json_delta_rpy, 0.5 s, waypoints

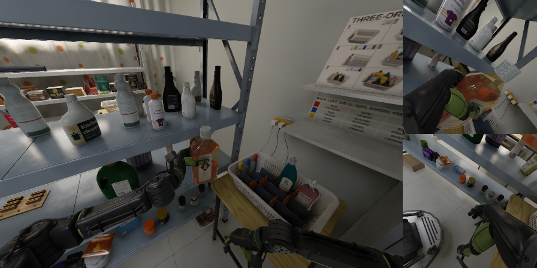R 294 -167 793, -27 10 -96, 81 57 -17, 78, tips 15 0 124, 24 93 125, 6 94 125, -10 40 66, -21 39 60. L 546 -65 1083, 40 -89 -21, -91 -40 -2, 55, tips 14 -12 124, 20 -81 126, 3 -83 125, -14 -84 122, -28 -85 109. Base. Head -7 30. Camera 114 -12 1434, 86 -10 -50, -12 -99 0

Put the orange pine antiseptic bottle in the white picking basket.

{"right": {"position": {"x": 60.1, "y": 15.5, "z": 106.7}, "rotation": {"roll": -1.8, "pitch": -9.3, "yaw": 19.2}, "thumb": {"thumb_x": 0.2, "thumb_y": 0.2, "thumb_z": -0.3}, "index": {"index_x": 0.0, "index_y": 0.2, "index_z": 0.0}, "middle": {"middle_x": 0.0, "middle_y": 0.2, "middle_z": 0.0}, "ring": {"ring_x": -0.1, "ring_y": -0.1, "ring_z": 0.0}, "little": {"little_x": 0.3, "little_y": 0.0, "little_z": 0.0}}, "left": {"position": {"x": 11.3, "y": 10.9, "z": -8.2}, "rotation": {"roll": -0.3, "pitch": -0.2, "yaw": 0.6}, "grip": 0.42, "thumb": {"thumb_x": 5.5, "thumb_y": -41.0, "thumb_z": -11.9}, "index": {"index_x": 0.3, "index_y": 21.7, "index_z": -4.2}, "middle": {"middle_x": 1.8, "middle_y": 12.5, "middle_z": -2.8}, "ring": {"ring_x": 0.5, "ring_y": 5.3, "ring_z": -0.2}, "little": {"little_x": -0.9, "little_y": 2.9, "little_z": -0.2}}, "base": {"forward": 0.2, "left": 0.1, "turn_left": 0.0}}
